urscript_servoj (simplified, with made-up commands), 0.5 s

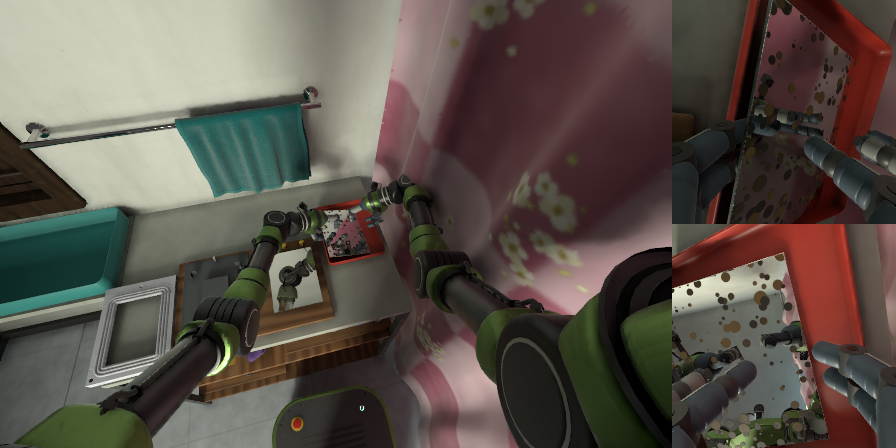R joints 14 34 47 60 -87 75, 678 -221 840, 14 32 -94, -11 -94 -34, 46, tips 0 -30 145, 12 30 146, -12 38 147. L joints -17 32 42 81 -54 76, 669 -109 829, 22 -50 -84, 17 -82 54, 32, tips 0 24 145, 12 -25 147, -12 -25 147. Torso joints 667. Base. Head -11 54. Camera 107 -16 1662, 57 -11 -81, -20 -98 0
right: servoj([0.2418, 0.5917, 0.8223, 1.0474, -1.5220, 1.3024])
right: rq_move(161)
right: set_thumb([0.000, -0.030, 0.145])
right: set_index([0.012, 0.030, 0.146])
right: set_middle([-0.012, 0.038, 0.147])
left: servoj([-0.2940, 0.5536, 0.7385, 1.4067, -0.9353, 1.3339])
left: rq_move(191)
left: set_thumb([0.000, 0.024, 0.145])
left: set_index([0.012, -0.025, 0.147])
left: set_middle([-0.012, -0.025, 0.147])
set_torso([0.667])
set_base([0.000, 0.000, 0.0000])
set_head([-0.1997, 0.9490])

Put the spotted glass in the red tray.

right: servoj([0.2514, 0.5701, 1.0034, 0.9542, -1.5992, 1.4382])
right: rq_move(182)
right: set_thumb([0.000, -0.020, 0.144])
right: set_index([0.012, 0.023, 0.146])
right: set_middle([-0.012, 0.032, 0.146])
left: servoj([-0.3816, 0.6986, 0.4847, 1.4181, -0.8155, 1.2775])
left: rq_move(150)
left: set_thumb([0.000, 0.034, 0.145])
left: set_index([0.012, -0.036, 0.146])
left: set_middle([-0.012, -0.034, 0.147])
set_base([0.000, 0.000, -0.0003])
